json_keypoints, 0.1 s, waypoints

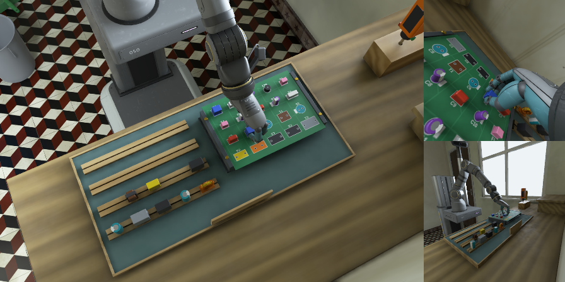R 519 108 54, 1 1 -100, 100 4 1, 8, tips 13 28 104, 23 48 105, 6 49 104. Base. Camera 778 -122 796, -34 17 -92, 44 90 1
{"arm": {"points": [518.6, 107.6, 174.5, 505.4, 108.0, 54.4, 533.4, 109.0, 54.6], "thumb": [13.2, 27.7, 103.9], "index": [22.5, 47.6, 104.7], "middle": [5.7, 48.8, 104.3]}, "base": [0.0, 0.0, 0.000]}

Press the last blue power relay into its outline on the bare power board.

{"arm": {"points": [519.7, 108.0, 174.5, 504.6, 107.9, 54.5, 534.3, 109.0, 54.5], "thumb": [13.2, 26.0, 103.9], "index": [22.4, 48.1, 104.5], "middle": [6.9, 49.9, 104.3]}, "base": [0.0, -0.1, 0.000]}
